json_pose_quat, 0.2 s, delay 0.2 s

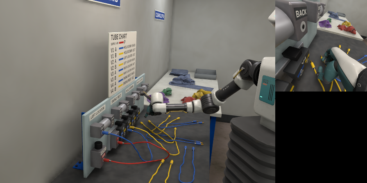R 389 -687 909, 35 -26 -90, -57 -82 1, 9, tips 18 30 106, 17 65 108, 7 43 74, -10 40 66, -22 39 59. Base. Camera 814 812 1510, -22 -94 -26, -97 22 3
{"arm": {"position": [0.389, -0.687, 0.909], "rotation": [0.073, 0.931, -0.287, 0.213], "gripper": 0.009, "thumb": [0.018, 0.030, 0.106], "index": [0.017, 0.065, 0.108], "middle": [0.007, 0.043, 0.074], "ring": [-0.010, 0.040, 0.066], "little": [-0.022, 0.039, 0.059]}, "base": [0.000, 0.000, 0.000]}

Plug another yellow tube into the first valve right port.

{"arm": {"position": [0.389, -0.696, 0.885], "rotation": [0.071, 0.929, -0.293, 0.213], "gripper": 0.010, "thumb": [0.018, 0.029, 0.107], "index": [0.017, 0.065, 0.107], "middle": [0.007, 0.043, 0.073], "little": [-0.021, 0.039, 0.059]}}
